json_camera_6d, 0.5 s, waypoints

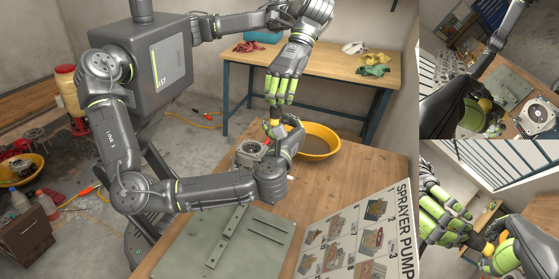R 177 -50 713, -25 -55 80, 97 -16 19, 40, tips 15 19 124, 24 74 125, 6 74 125, -10 40 66, -22 39 60. L 168 -104 681, 1 81 59, 65 -45 61, 20, tips 19 -30 124, 19 -66 126, 4 -65 125, -12 -60 121, -28 -61 109. Base. Camera 1476, -2 -80 -60
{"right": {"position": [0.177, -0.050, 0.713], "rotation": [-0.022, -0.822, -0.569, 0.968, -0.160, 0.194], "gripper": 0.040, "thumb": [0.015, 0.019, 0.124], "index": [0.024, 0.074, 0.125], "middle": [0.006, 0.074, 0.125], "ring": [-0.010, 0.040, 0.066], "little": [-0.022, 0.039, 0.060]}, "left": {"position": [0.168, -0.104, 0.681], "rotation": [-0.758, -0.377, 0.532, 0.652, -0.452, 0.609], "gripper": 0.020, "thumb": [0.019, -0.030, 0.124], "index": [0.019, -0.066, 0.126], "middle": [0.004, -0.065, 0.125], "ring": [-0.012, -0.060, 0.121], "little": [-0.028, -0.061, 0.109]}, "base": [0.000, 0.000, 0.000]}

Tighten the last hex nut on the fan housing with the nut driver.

{"right": {"position": [0.176, -0.050, 0.713], "rotation": [-0.021, -0.822, -0.569, 0.968, -0.160, 0.195], "gripper": 0.027, "thumb": [0.015, 0.026, 0.124], "index": [0.024, 0.067, 0.125], "middle": [0.006, 0.067, 0.125], "ring": [-0.010, 0.041, 0.066], "little": [-0.021, 0.039, 0.060]}, "left": {"position": [0.168, -0.106, 0.680], "rotation": [-0.750, -0.383, 0.540, 0.662, -0.447, 0.602], "gripper": 0.006, "thumb": [0.010, -0.067, 0.106], "index": [0.020, -0.040, 0.115], "middle": [0.005, -0.051, 0.119], "ring": [-0.012, -0.061, 0.121], "little": [-0.028, -0.061, 0.109]}, "base": [0.000, 0.000, 0.000]}
